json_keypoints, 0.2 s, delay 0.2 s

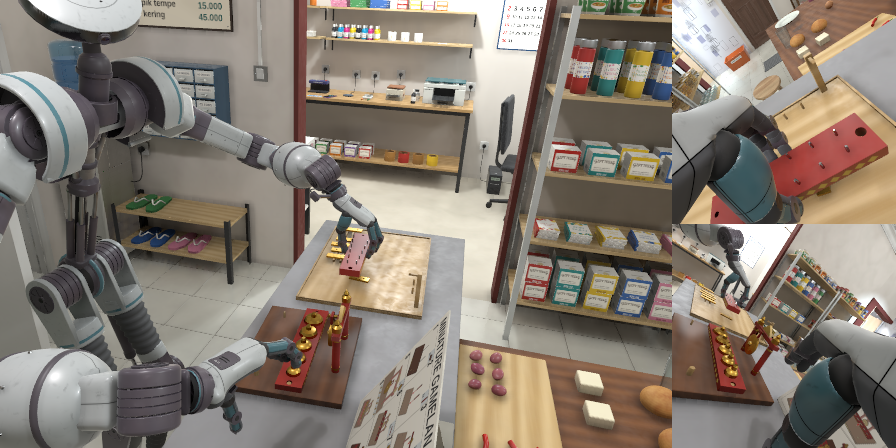R 620 -355 993, 22 43 -87, 37 79 48, 119, tips 21 -14 152, 30 130 154, 6 130 154. L 631 310 953, 1 -1 -100, -100 -7 -1, 52, tips 21 -22 153, 34 -94 155, 9 -94 154. Base. Camera 909 -969 1620, -24 88 -41, 96 28 4
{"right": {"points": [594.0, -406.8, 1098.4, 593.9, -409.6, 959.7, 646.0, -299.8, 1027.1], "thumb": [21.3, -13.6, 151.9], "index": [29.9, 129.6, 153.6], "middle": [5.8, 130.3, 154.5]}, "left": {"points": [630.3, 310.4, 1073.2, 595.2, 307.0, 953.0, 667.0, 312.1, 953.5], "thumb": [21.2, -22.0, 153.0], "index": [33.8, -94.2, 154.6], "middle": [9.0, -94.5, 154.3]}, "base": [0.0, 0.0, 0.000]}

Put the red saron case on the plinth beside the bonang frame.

{"right": {"points": [593.9, -407.1, 1098.9, 593.9, -409.9, 960.2, 646.0, -300.1, 1027.7], "thumb": [21.2, -13.5, 151.9], "index": [30.0, 129.5, 153.6], "middle": [5.7, 130.2, 154.5]}, "left": {"points": [605.5, 210.4, 1082.6, 577.3, 207.2, 962.5, 634.4, 211.4, 962.6], "thumb": [23.4, -49.8, 146.9], "index": [32.5, -79.7, 152.3], "middle": [8.9, -80.8, 151.1]}, "base": [0.1, 0.1, 0.000]}
